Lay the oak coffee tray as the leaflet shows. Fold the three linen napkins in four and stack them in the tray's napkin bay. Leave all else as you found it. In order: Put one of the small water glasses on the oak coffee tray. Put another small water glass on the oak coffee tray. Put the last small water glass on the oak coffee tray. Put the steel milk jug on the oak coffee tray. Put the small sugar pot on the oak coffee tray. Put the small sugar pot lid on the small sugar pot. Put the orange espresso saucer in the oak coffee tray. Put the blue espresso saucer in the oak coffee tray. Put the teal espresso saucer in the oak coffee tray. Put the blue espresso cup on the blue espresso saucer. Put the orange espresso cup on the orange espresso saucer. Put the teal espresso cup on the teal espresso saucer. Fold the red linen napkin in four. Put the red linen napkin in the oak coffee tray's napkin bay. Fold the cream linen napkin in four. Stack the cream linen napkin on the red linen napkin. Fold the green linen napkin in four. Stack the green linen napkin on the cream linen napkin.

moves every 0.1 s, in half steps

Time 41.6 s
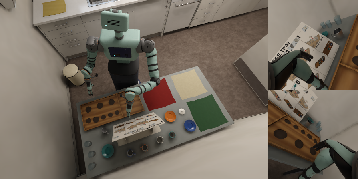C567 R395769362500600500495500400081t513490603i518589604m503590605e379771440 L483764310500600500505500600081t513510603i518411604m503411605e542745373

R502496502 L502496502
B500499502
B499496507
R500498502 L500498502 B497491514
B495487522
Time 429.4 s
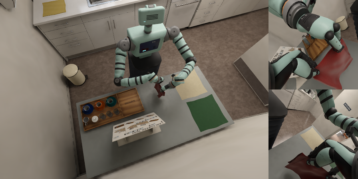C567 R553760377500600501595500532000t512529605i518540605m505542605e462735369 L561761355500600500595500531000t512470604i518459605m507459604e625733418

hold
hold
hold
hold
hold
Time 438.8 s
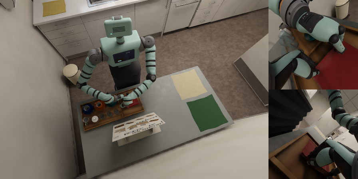C567 R466799352525597508592474531000t512529605i518540605m505542605e372756373 L473799331533594511589466530000t512470604i518459605m507459604e533742380

Lt504473487
Rt503523490i498489494m499496496 L502496500t503480492i499510495m497503498
R500496500t502507497i500507501m499506499 Lt501495498i500494501m497492501
R500494500500502502500t501496499i500510500m499512500 L502496502500498502500t500505500i499488500m498487501
R500494502497502504500t501493499i500515500m499513500 L500494502497498504500t500508500i499484501m499486500
R500496502497500506500t501490500i499514499m499511500 L500494502497500507500t500510501i499487499
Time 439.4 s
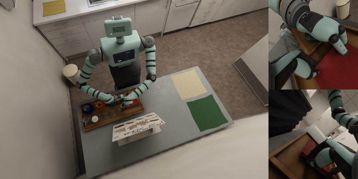C567 R466799352523597508592475530010t513528604i518549605m504551605e371755372 L473799330531594510589467531011t513472604i518450605m504448605e534742380

R498496502499498508500t500494500i500508500m499505500 L498496502496500509500t500505501i500494500m499496500
R494496499496500511500t500498500i500502500 L496496499495500515500i500499500m500499500
R492496499495500517500m500499501 L494496499492500523500i500501500
R492494500495500517500 L492494500491500525500
R492490500495500517500 L494492501492500523500i500501500
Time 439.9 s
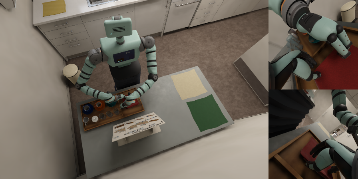C567 R464798351512599504594488531021t513522604i518556605m503556605e371752368 L471798329515599505593484532021t513477605i518444605m504444605e538746384

R496482501495500515500 L496484501494500519500
R500472502495500513500 L500472502495500517500
R504458501496504509500 L511458506495496513500
R508446501497510507500 L522448510496490509500
R506456501499518504500 L530456512497482506500
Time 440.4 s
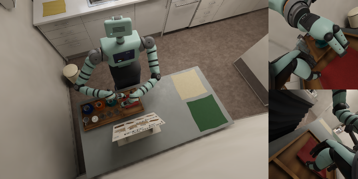C567 R463790350500600500596500528021t513523604i518556605m504556606e372745362 L472790330501600500593499536021t513477605i518444605m504444605e546748387

R500472498500526500500 L536470515500474502500
R499478496500530500500 L538478515502470500500
R499478496500530500500 L538480515502470500500
R497480493500530500500 L538480513500470500500
R499480494500532500500e494504509 L540480514500470500500
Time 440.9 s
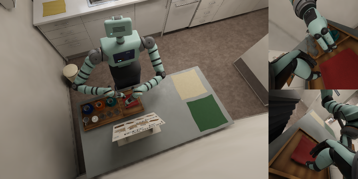C567 R463784349500600500600500500021t513523604i518556605m504556606e369743363 L482784333500600500580500560021t513477605i518444605m504444605e558748392

R501482492500532500500 L540484516500470500500
R504486491500530500500 L540486516500472500500
R508490489498530500500 L540490516500472500500e522510523
R509492485498530500500 L540492514500470500500e520512524
R509492485500530500500 L540492514500470500500
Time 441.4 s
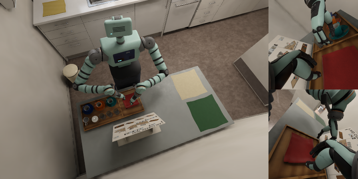C567 R464781345500600500596500471021t513523604i518556605m504556606e370745364 L493781337499600499560501580021t513477605i518444605m504444605e566750399

R509492485500530500500 L540492516500470500500
R509492485500530500500 L540492516502470500500
R509490485498530500500 L540492514502470498500
R509492485498530502500 L540494514500470498500
R509492487500530502500 L540492514500470500500
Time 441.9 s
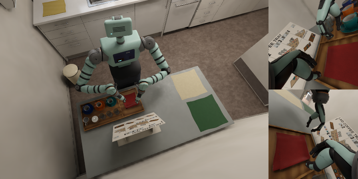C567 R466779340500600500583500444021t513523604i518556605m504556606e375748362 L504779340500600500534500594021t513477605i518444605m504444605e571752405

R509492487500532500500 L540492516500470500500
R509492485498532500500 L540492516500470498500
R509490485498530500500 L538492515500470498500
R509490485498530500500 L538492513500470500500
R509492485500530500500 L540492514500470500500
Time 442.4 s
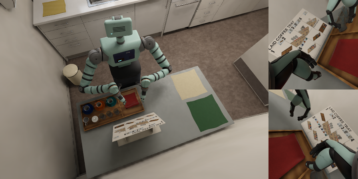C567 R469777336500600500563500422021t513523604i518556605m504556606e382752360 L515777344499600500505501600021t513477605i518444605m504444605e575753410

R509492485500530500500 L540494514500470498500
R509492485500530502500 L538492513500470498500
R509492485500530502500 L538492513500472500500
R507492487498526500500 L534494513500476500500
R506494491498522500500 L526494511500478498500
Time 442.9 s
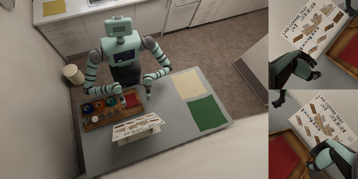C567 R471776331500600500539500408021t513523604i518556605m504556606e390754358 L526776347499600499478500598021t513477605i518444605m504444605e577754415

R503494494500516500500 L519494510500484498500
R501496496500510500500 L513496507500488500500
R500496498
L502496502
hold
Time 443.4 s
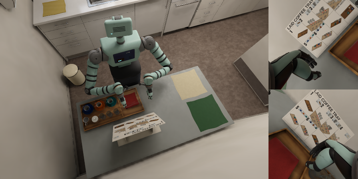C567 R471776329500600500531500405021t513523604i518556605m504556606e393755357 L529776348500600500469500595021t513477605i518444605m504444605e578754416

hold
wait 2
R500498502500502500500
R497498504
R497496504
hold
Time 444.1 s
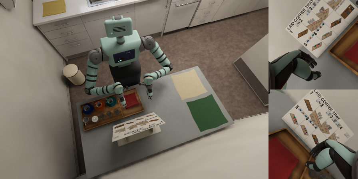C567 R471776330500600500530500405021t513523604i518556605m504556606e393755357 L529776348500600500469500595021t513477605i518444605m504444605e578754416

hold
hold
B500501500
B500506500
B499513500
B498521500
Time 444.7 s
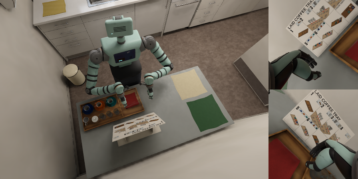C567 R474776331500600500530500405021t513523604i518556605m504556606e396755358 L532776349500600500469500595021t513477605i518444605m504444605e580754417

B498528500
B497534499
B497539499
B496545500
B496551500
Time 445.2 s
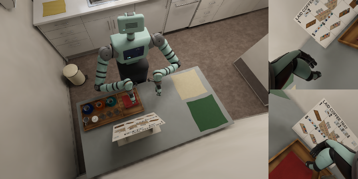C567 R494776339500600500530500405021t513523604i518556605m504556606e414755366 L552776357500600500469500595021t513477605i518444605m504444605e599754425

B496555500
B495559500
B495563499
B495566499
B494569500
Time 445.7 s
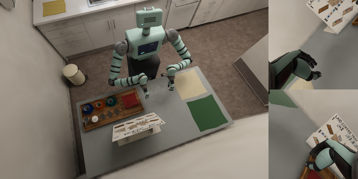C567 R526776352500600500530500404021t513523604i518556605m504556606e445755379 L585776370500600500470500595021t513477605i518444605m504444605e630754437

B494570500
B495570499
B495570499
B494570500
B494569500
